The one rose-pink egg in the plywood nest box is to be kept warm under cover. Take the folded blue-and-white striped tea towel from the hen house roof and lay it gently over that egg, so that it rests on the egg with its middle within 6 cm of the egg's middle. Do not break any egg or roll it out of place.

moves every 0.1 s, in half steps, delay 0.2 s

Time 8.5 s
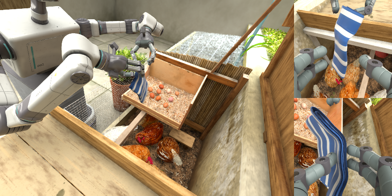C542 R503575367577547543562430465011t500484645i512513646m488512646e391612328 L506577399497550413403520515048t500533646i512468647m488468647e481578536

hold
L496494500
hold
L496494500
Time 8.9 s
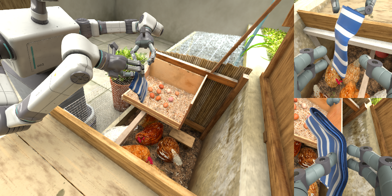C542 R503575367577547543562430465011t500484645i512513646m488512646e391612328 L506577399497550413403520515048t500533646i512468647m488468647e481578535

hold
hold
L498510480
L499522462t500497500i500503500m500503500
R497498499 L500528450t500495500i500505500m500505500
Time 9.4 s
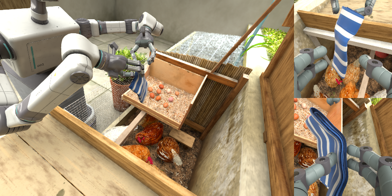C542 R502575367577547543562430465011t500484645i512513646m488512646e391612328 L506577399498550413403521515048t500533646i512468647m488468647e482578535

L499522453t500495500i500505500m500505500
L501518456t500495500i500505500m500505500
L500514463t500495500i500506500m500506500
L499508478t500495500i500505500m500505500
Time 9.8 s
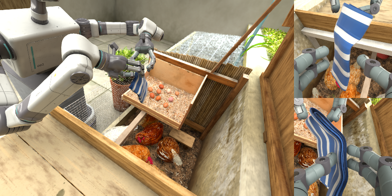C542 R503575367577547543562430465011t500484645i512513646m488512646e391612328 L507582389497550414403520515039t500529646i512472647m488472647e485579527

Lt500495500i500505500m500505500
Lt500495500i500500499m500506500
Lt500495500i500499500
Lt500495500m500506500
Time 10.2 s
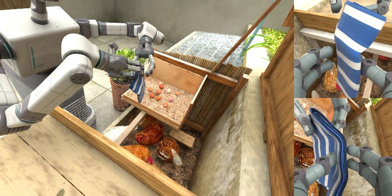C542 R502575367577547543562430465011t500484645i512513646m488512646e391612328 L507584386497550413403520515028t500523646i512478647m488478647e486579525

Lt500495500m500506500
Lt500495500m500506500
Lt500495500m500503500
Lt500493497i500506498m500507497
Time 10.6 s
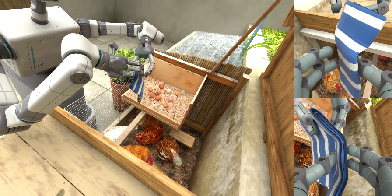C542 R502575367577547543562430465011t500484645i512513646m488512646e391612328 L507584386497550413403521515020t500517646i512477647m488484647e486579525

Lt500486493i500512496m500513494
Rt500516493i500489496m500490496 Lt500481490i500517494m500519491
Rt500506498i500496499m500496499 Li500515495
Rt500499500i500501500m500501500 L497496499i500516495m500519492
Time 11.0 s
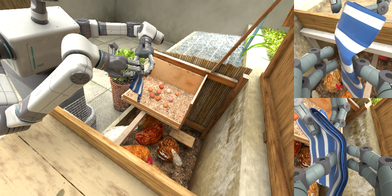C542 R502575367577547543562430465012t500484645i512513646m488512646e391612328 L507584386498550413403521515014t500513644i512479646m488485647e486579525

Rt500499500i500501500 Li500515495
Rt500498500i500502500m500501500
Rt500498500i500502500m500502500
Rt500494500i500506500m500507500
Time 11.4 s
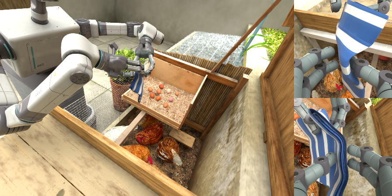C542 R502575367577547543562430465016t500482645i512515646m488514646e391612328 L507584386498550413403520515013t500512644i512480646m488486647e486579525

Rt500493500i500507500m500507500
Rt500496500m500506500
hold
R496496500t500498500i500503500m500504500
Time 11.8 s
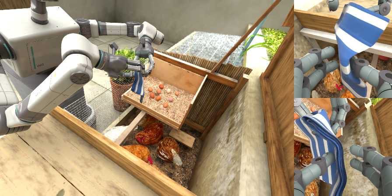C542 R502575367577547543562430465027t500476645i512521646m488520646e391612328 L507584386497550414403521515013t500512644i512480646m488486647e486579525

R489492497t500493500i500508500m500509500
R480486493t500487500i500513500m500514500
R463474484500504500500t500488500i500513500m500513500
R450466473500510500500 L500498504501500497500
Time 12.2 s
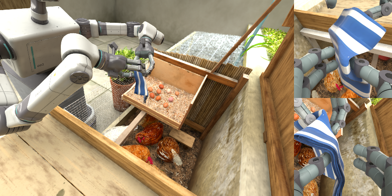C542 R501575367577547543562430465038t500471645i512527647m488527646e390612327 L507584386497550414403520515013t500512644i512480646m488486647e486579525

R445464455500520500500t500496500e469496474 L514502522505498493500
R449470441500530500500e464498472 L533508543509496488500
R461478437500536500500e464496472 L552514565514492483500
R471486440500536500500e469492476 L563520577517492481500t500484493m500520491
